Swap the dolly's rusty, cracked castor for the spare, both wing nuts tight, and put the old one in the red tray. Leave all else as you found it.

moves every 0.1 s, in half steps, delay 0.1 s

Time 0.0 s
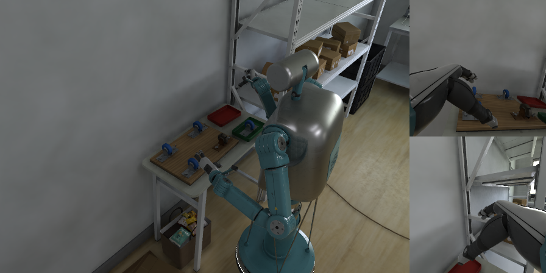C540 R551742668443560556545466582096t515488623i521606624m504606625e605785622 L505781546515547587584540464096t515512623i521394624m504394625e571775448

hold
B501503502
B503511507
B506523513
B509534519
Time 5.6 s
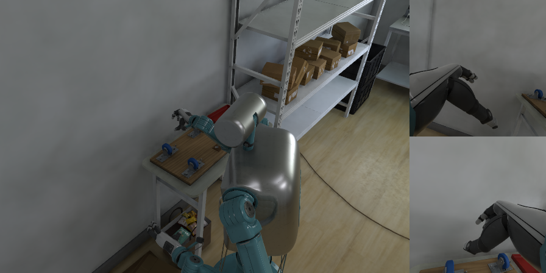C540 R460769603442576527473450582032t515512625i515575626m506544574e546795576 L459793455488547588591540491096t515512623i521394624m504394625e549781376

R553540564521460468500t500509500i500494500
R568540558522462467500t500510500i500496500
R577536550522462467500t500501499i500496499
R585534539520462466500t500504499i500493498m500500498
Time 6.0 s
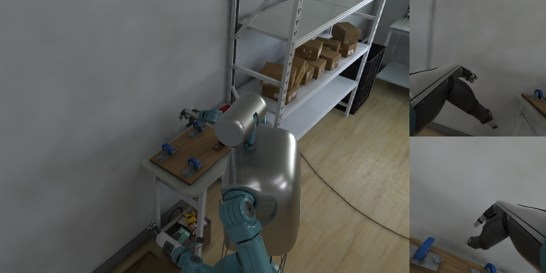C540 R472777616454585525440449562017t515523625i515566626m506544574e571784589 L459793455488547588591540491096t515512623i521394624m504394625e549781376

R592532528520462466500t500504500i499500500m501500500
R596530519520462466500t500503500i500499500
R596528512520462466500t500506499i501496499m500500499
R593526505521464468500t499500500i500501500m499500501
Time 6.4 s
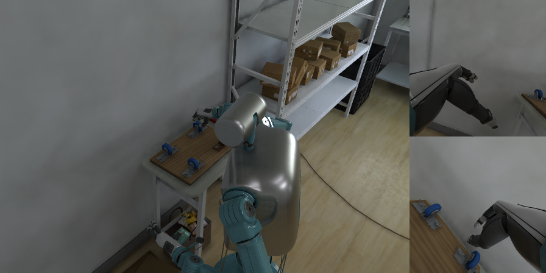C540 R494784622470591528413461531011t516527624i516562625m507544574e600764589 L459793455488547588591540491096t515512623i521394624m504394625e549781376

R585524500518466471500t500501500i500504500e565444468
R571520496516472475500m500500501e545470465
R555514496513478479500e528494468
R539510496509484483500e515502478
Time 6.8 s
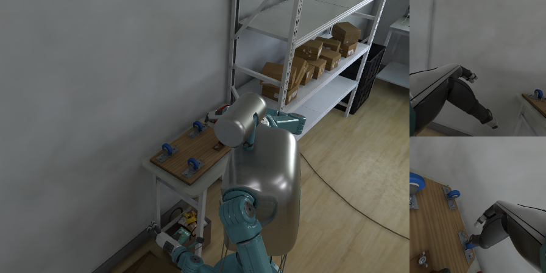C540 R508788622479592533404474510012t515528624i516565625m506544575e609756584 L459793455488547588591540491096t515512623i521394624m504394625e549781376

R524508498505490488500e506506487
R512504498501494495500e502506492
hold
hold
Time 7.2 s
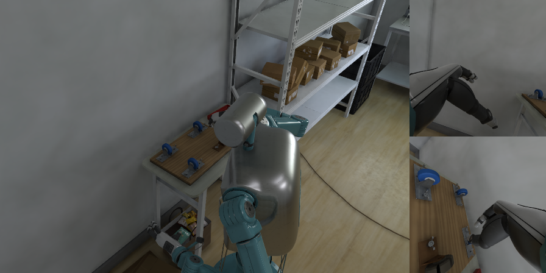C540 R513789621482592535402480502012t515528624i516566625m506544574e612757580 L459793455488547588591540491096t515512623i521394624m504394625e549781376

hold
R502516499494502497500e493514499
R503534498486502492500e487526501
R506556499477502488500
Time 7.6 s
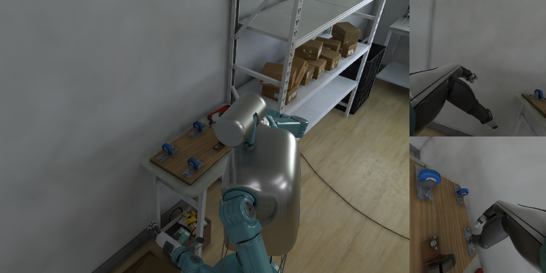C540 R514791621484593532402482504012t515528624i516566625m506544574e611758580 L459793455488547588591540491096t515512623i521394624m504394625e549781376

R507568496471502486500
R507574496470502485500
R508570498471502486500
R506558499475502489500
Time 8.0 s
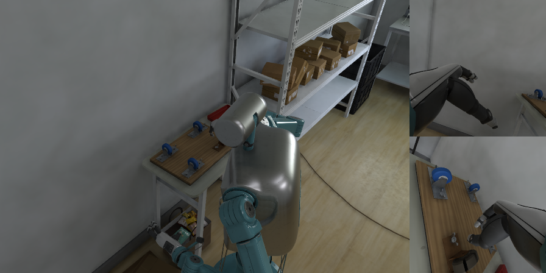C540 R516807619495599511400494508012t515528624i516566625m506544574e607760585 L459793455488547588591540491096t515512623i521394624m504394625e549781376

R505546497481500490500
R503530498487500494500
R502518499492500498500
hold
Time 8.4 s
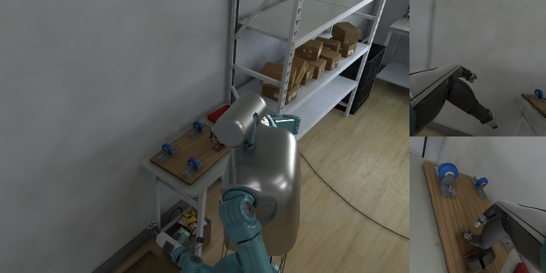C540 R517814619500600500400500508012t515528624i516566625m506544574e605760587 L459793455488547588591540491096t515512623i521394624m504394625e549781376

R500502500
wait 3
R502510503499502498500
R502522508
R501530506
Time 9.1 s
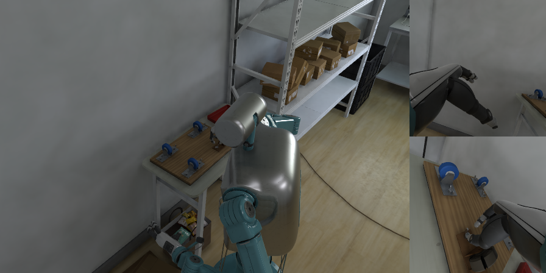C540 R517816619500600500400500509012t515528624i516566625m506544574e604760588 L459793455488547588591540491096t515512623i521394624m504394625e549781376

R499530503
R500530500
R500524500t500502500
R500518500502500499500t500503500i500498500
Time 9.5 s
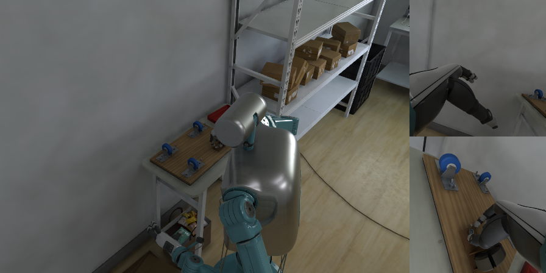C540 R517822620500600500400500509012t515528624i516566625m506544574e603762587 L459793455488547588591540491096t515512623i521394624m504394625e549781376

R500510500t500504500
R500504500500494500500
R500500500500484500500i500498500
R500500500500462500500
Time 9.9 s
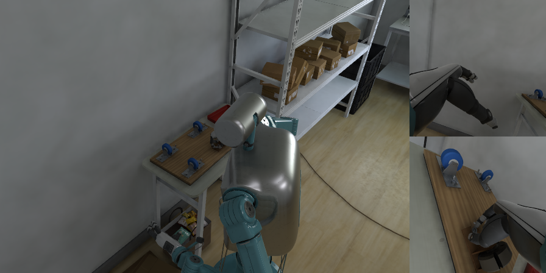C540 R517824620501600500400501506007t516532624i516564625m506543574e602762588 L459793455488547588591540491096t515512623i521394624m504394625e549781376

R500500500500440500500i500497500
R500500500500428500500i500501500
R500500500500426500500t500505499i500497499m500500498
R500500500500426500500t501509498i501493498m500500497
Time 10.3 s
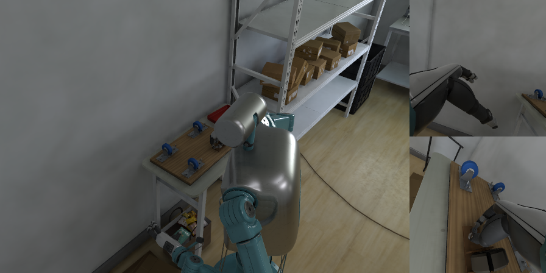C540 R517824620500600501406501465007t516532624i516564625m506543574e596760596 L459793455488547588591540491096t515512623i521394624m504394625e549781376

R500500500500426500500t500506498i501494498m500500497
R502502499499424498500t497507498i501493498m500500497
R502502496499428498500t495508498i501491498m500500497
R502500496499452498500t495509498m500500497
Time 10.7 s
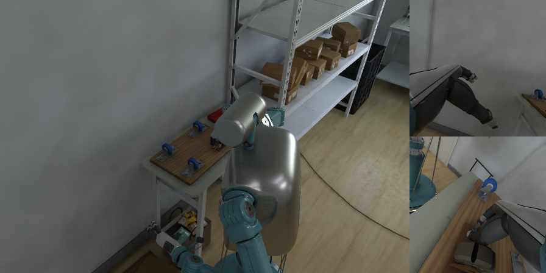C540 R516824620500600501432500427006t521533624i515564625m506544571e587758602 L459793455488547588591540491096t515512623i521394624m504394625e549781376

R503500498m500500497
Rt499507498m500500497
Rm500500497
Rt500508498i501492498m500500497
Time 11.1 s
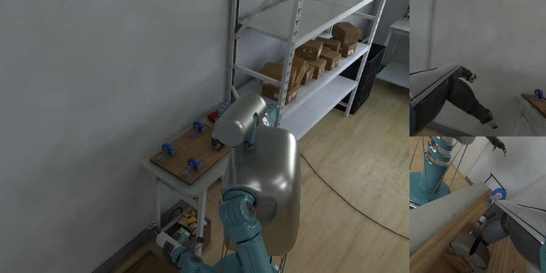C540 R517824620500600500448500414003t516535624i515562625m507544567e582756606 L459793455488547588591540491096t515512623i521394624m504394625e549781376

R500500500500522500500t500504499i500496499m500500499
R500500500502560499500t500499500i500501500m500500502e551512469
R502500499502590499500m500500502
R502498499501602502500t501499500i500502500
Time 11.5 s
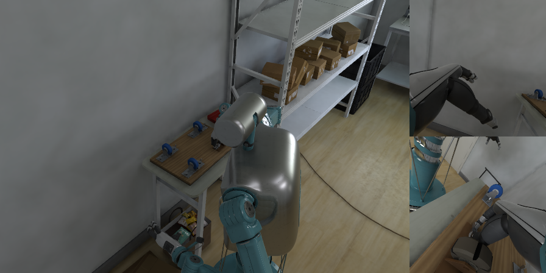C540 R517824620501600500433501426004t515534624i515562625m507544565e586757603 L459793455488547588591540491096t515512623i521394624m504394625e549781376

R502498499501602502500t501500500i500500499e572510441
R505496493500602500500t500499500i500501500
R505496485500602500500t500493500i500506500m500500502e550544418
R504496479499602503500t500489500i500510500e528586396
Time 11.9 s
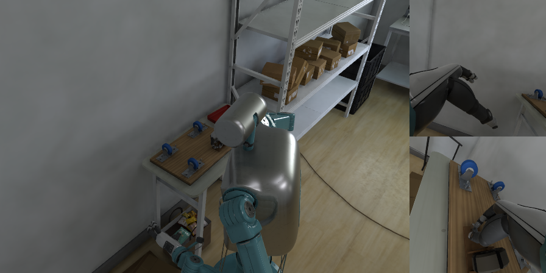C540 R518824619502600500401502489006t516533624i515564625m507544567e601759591 L459793455488547588591540491096t515512623i521394624m504394625e549781376

R502496471501604502500t500493500i500507500m500500502e506602389
R502496467500604500500t499492500i500507500m500500505e480600392
R505496465501596502500t499494500
R514498464500582500500t500493500i500503500m499500504
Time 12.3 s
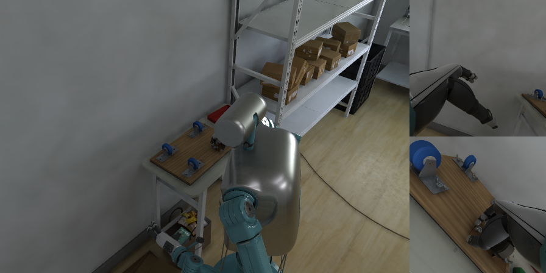C540 R518823613500600499424501565022t516522624i515574625m507544571e601783564 L459793455488547588591540491096t515512623i521394624m504394625e549781376

R527500478501558497500t500496500
R539502501501528497500
R538502522i499498500
R524502542i499497500
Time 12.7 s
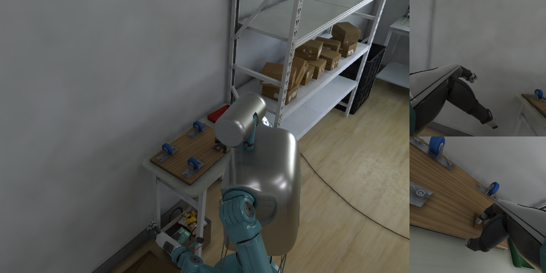C540 R524822610500600500450500587028t515518624i516577625m506544574e600787555 L459793455488547588591540491096t515512623i521394624m504394625e549781376

R495502549i499500501
R470502540i499502501
R458502519
R452500493i499504500
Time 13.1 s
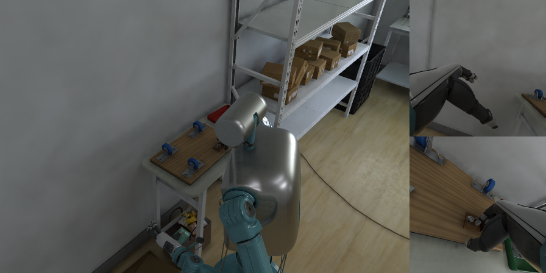C540 R522822618500600500450500587026t515517624i515574626m506544574e596788562 L459793455488547588591540491096t515512623i521394624m504394625e549781376

R463500471i499504500
R482498453i500504500
R507500452
R531500462i501498500
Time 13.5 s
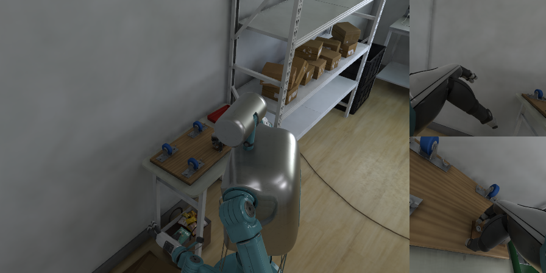C540 R516822613500600500450500587030t515517624i514580626m506544574e593790561 L459793455488547588591540491096t515512623i521394624m504394625e549781376

R546500483i501495500e545476474
R549502509i501492499
R537502532i500492499
R518500547i499495499
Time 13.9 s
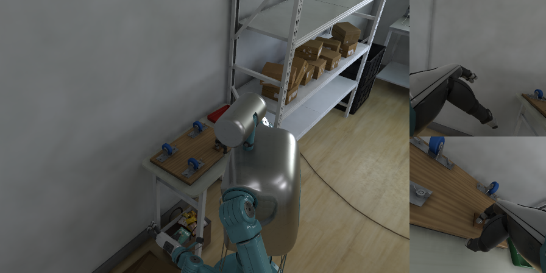C540 R523822609500600500449500586029t515517624i516579626m506544574e600787556 L459793455488547588591540491096t515512623i521394624m504394625e549781376

R490500547
R467500535
R455500514i499504501
R454500487i499505501
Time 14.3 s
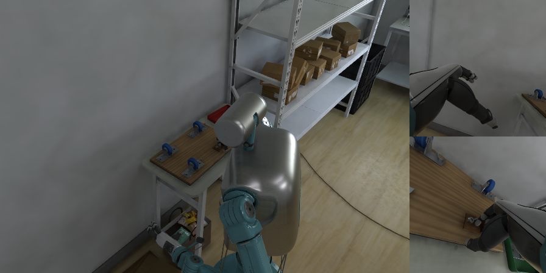C540 R523822617500600500450501586025t515517624i515571624m506544574e598786562 L459793455488547588591540491096t515512623i521394624m504394625e549781375

R469500465i499505501
R490500450i500504501
R514500453
R536500466
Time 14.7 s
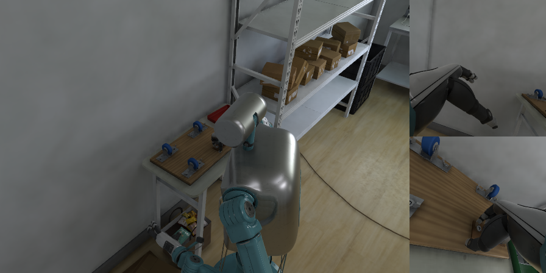C540 R517822611500600500450500587030t515517624i514581626m506544574e595789560 L459793455488547588591540491096t515512623i521394624m504394625e549781376

R547500489i501494499
R548502516i501492499
R534502536i500493499
R510500550i499497499e501488534
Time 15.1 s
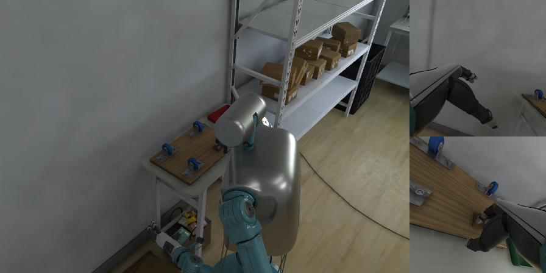C540 R524822610500600500449500586028t515517624i516577625m506544574e601786557 L459793455488547588591540491096t515512623i521394624m504394625e549781375

R485500546i499500500
R462500531i499503500
R455500505i499505501
R456500479i499505501
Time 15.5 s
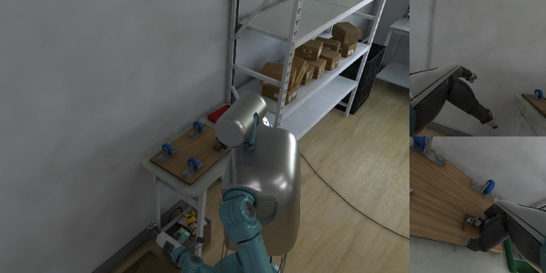C540 R522822618500600500450501587025t515517624i515572625m506544574e598786564 L459793455488547588591540491096t515512623i521394624m504394625e549781376

R473500460i499505501
R496500449
R521500456
R541500472i501496500
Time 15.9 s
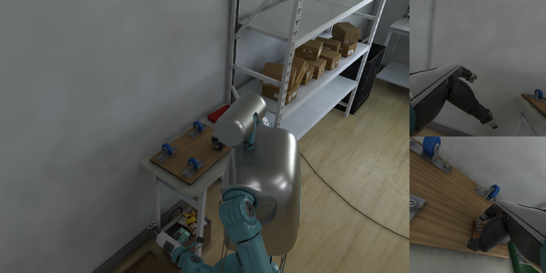C540 R516822612500600500450500587030t515517624i514581626m506544574e595789563 L459793455488547588591540491096t515512623i521394624m504394625e549781376

R548500496i502494500
R547500522i501492499
R528500541i500494499
R504500551
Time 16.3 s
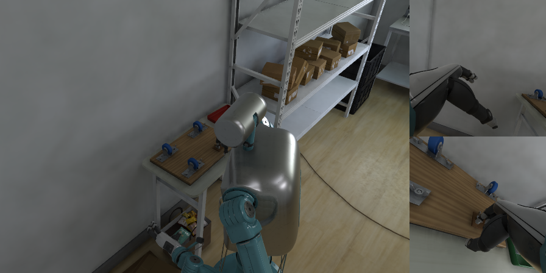C540 R525821611500600500449500586027t515517624i516574625m506544574e602784559 L459793455488547588591540491096t515512623i521394624m504394625e549781376

R478502542i499501500
R458502524i498504500
R455500498e467514528
R466498473i499505501
